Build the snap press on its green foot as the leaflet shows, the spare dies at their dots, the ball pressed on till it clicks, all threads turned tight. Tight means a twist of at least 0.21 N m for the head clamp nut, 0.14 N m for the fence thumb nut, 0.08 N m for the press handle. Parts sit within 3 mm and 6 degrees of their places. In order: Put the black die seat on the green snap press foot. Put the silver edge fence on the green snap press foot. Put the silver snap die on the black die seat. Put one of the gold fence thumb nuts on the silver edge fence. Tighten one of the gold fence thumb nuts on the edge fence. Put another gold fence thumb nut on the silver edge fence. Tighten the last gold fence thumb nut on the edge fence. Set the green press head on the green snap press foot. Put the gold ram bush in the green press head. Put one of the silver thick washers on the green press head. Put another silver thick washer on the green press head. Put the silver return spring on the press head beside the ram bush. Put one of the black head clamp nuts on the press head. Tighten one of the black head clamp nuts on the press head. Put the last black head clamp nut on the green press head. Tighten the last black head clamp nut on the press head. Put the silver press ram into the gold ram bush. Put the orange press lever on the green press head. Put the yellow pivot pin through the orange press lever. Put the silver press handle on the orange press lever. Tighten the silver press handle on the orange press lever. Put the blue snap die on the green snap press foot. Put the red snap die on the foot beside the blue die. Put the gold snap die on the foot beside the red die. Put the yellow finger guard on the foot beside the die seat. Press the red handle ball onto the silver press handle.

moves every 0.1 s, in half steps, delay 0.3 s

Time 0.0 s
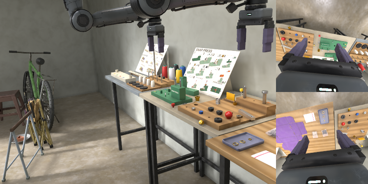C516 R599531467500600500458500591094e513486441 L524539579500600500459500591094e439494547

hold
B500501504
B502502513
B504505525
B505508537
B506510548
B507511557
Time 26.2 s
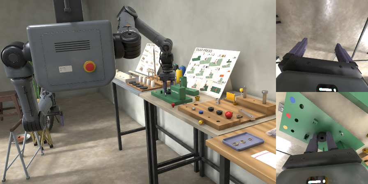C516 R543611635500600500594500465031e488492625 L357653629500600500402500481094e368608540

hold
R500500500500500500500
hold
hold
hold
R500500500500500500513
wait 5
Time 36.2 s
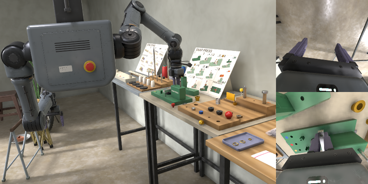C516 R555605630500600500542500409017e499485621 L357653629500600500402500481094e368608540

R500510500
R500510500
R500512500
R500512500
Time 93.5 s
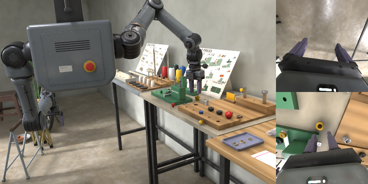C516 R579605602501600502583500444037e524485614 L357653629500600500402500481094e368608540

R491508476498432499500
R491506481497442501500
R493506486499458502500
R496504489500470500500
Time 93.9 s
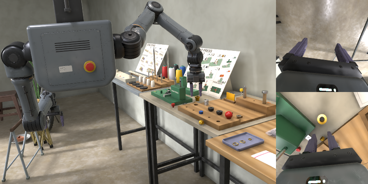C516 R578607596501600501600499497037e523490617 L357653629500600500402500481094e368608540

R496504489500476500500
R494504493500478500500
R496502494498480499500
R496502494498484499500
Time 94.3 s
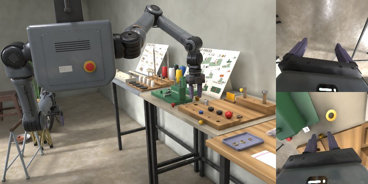C516 R576608593501600500596499528037e523493619 L357653629500600500402500481094e368608540

R497502497500492500500
hold
R500500500499498502500
hold
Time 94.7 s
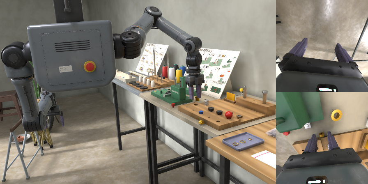C516 R575609591501600500591499541037e522495620 L357653629500600500402500481094e368608540

R500500500500500500500
hold
hold
R500512500500498500500
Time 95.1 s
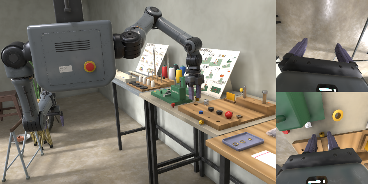C516 R575609591501600500591499542037e522495620 L357653629500600500402500481094e368608540

R497524501
R496530500500498500500
R498530499
R500524500
R502516501e510506498
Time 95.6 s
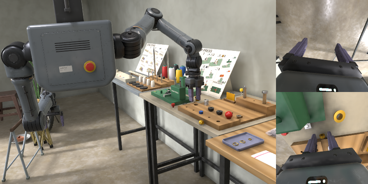C516 R575613591501600500590500543037e523498620 L357653629500600500402500481094e368608540

R500508500e509500495
R500502500
hold
R500500500500500500463
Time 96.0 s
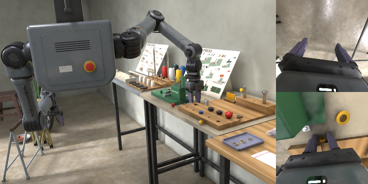C516 R575617591501600500590500543037e525499620 L357653629500600500402500481094e368608540

hold
hold
hold
hold
hold
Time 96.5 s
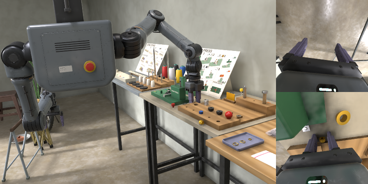C516 R575617591501600500590499543021e525499620 L357653629500600500402500481094e368608540

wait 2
Re495512507
Re483534519
Re480550522
Re477556523
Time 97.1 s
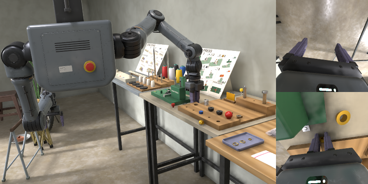C516 R575617591501600500590500543018e525500621 L357653629500600500402500481094e368608540

Re478558519
Re483558514
Re481556513
R500492500497498501500e486538507
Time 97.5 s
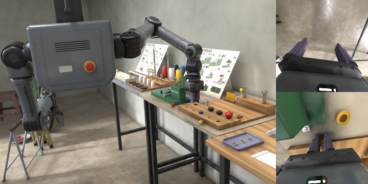C516 R575617591501600500590499543018e520512626 L357653629500600500402500481094e368608540

R500482500e489514504
R503474503490496502500e482496507
R505468504481490503500
R506464507475486502500
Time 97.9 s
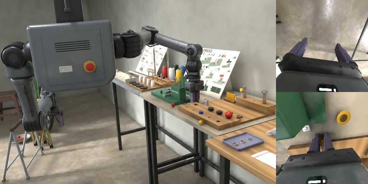C516 R575617591500600499590500544018e517520628 L357653629500600500402500481094e368608540

R505462509468484503500
R505458509462480503500
R505454509457478503500
R502454510455476502500
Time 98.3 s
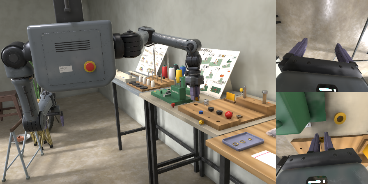C516 R576609592499599483586509550018e509520630 L357653629500600500402500481094e368608540

R502454510454476499500
R501456512454476499500
R501458513454476499500
R499458513454478499500
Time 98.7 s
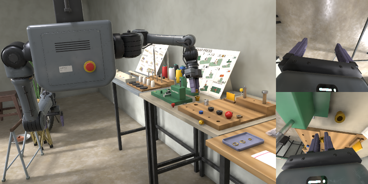C516 R576598595504588452576529559018e500525631 L357653629500600500402500481094e368608540

R498458514452478499500
R497458516452476499500
R495460515454476499500
R495460517455478498500
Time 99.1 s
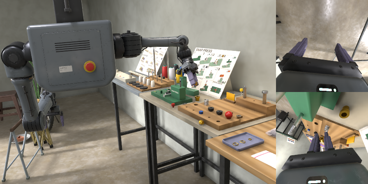C516 R576589597515566426566549557018e492532631 L357653629500600500402500481094e368608540

R495462517453478497500
R496462520453478497500
R492464523455478498500
R492464523453478497500
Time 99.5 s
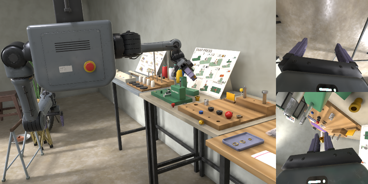C516 R575579601531536412557567548018e485542629 L357653629500600500402500481094e368608540

R489466524453478497500
R487468525453478497500
R486470527454478495500
R483472528454480495500
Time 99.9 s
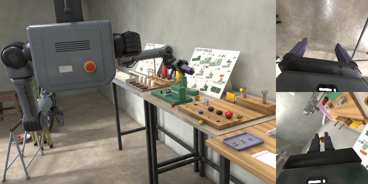C516 R574571607547503412551580530018e477557624 L357653630500600500402500481094e368608540

R479476528454480495500
R477478527452478494500
R475482526451478496500
R474486528453478497500
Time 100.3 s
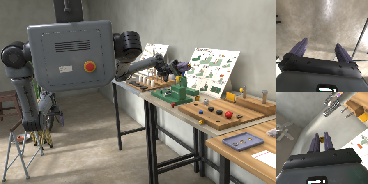C516 R570565613560473425550586509018e470576611 L357653629500600500402500481094e368608540

R473488527454478495500
R470492524454478495500
R468496523454478495500e533562377
R470500519454478495500e544552375
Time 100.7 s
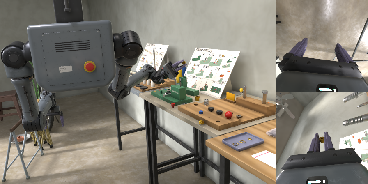C516 R564561619570448451553584487018e469596587 L357653629500600500402500481094e368608540

R470504517454478495500e545540373
R469508515454478495500
R471514511456478496500
R472518509456476496500
